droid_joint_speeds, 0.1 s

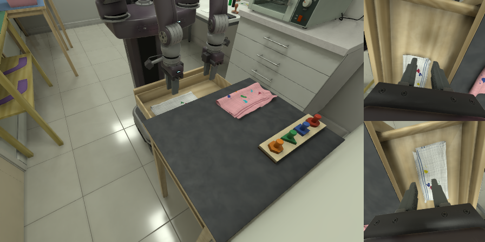R joints -14 32 35 97 -1 15 -75, 404 -104 809, 1 0 -100, -100 0 -1, 34. L joints -14 25 47 89 2 19 -78, 398 103 807, -1 -1 -100, 100 -1 -1, 34. Torso joints 695. Base. Camera 922 -390 1256, -56 37 -74, 53 85 2

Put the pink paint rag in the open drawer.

[-0.29, 0.42, -0.41, -0.70, 0.00, 0.69, 0.29, 0.64, 0.52, 0.22, -0.29, -0.37, -0.02, 0.45, -0.50, 0.64, 0.000, 0.000, 0.000, 0.00]
